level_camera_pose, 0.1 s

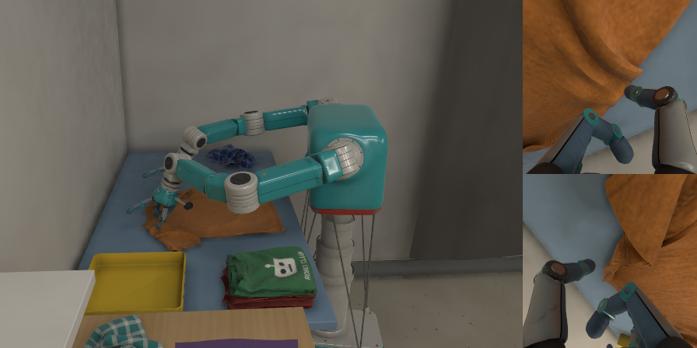R -322 716 1565, -48 86 -16, 48 10 -87, 48, tips 0 -31 123, -17 0 79, 0 30 123, -98 0 106. L -314 742 1354, -34 94 -5, 32 7 -94, 49, tips 0 31 123, -17 0 79, 0 -31 123, -98 0 106. Base. Camera 786, 2 38 92, 100 -4 0
R419679641452586484548510413048t500500500i500500500m500500500r500500500 L422686589466594495532507406049t500500500i500500500m500500500r500500500 B500500500

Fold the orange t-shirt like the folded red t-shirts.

R425673645455588484546508412048i500500501 L423682589466594495532507406050
